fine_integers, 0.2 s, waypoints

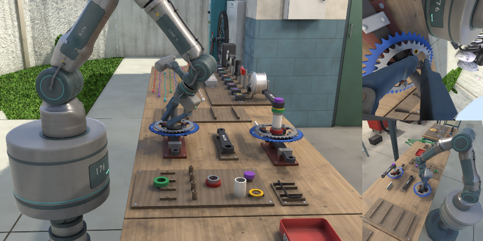R 375 113 96, -56 24 -80, -73 30 61, 12. Base. Camera 756 -1114 513, -25 92 -32, 97 26 0
37496,11343,9627,14887,-22317,-7555,1221,0,0,0

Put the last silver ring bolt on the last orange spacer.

37475,11196,9617,14915,-22345,-7568,877,4,5,0
